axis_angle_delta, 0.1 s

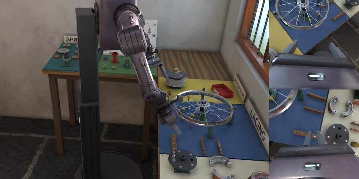R 265 -439 108, 51 -14 -85, 2 -98 18, 17. L 283 -49 176, 34 -56 -76, -86 -52 0, 110. Base. Camera -196 -1453 952, 21 84 -50, 98 -22 4

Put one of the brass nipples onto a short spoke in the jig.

right position: -0.9 -1.2 -2.1; rotation: 0.47 -0.37 -0.80 15.5
left position: 0.0 0.0 0.0; rotation: -0.98 0.06 0.21 0.1
base: 0.0 0.0 0.0
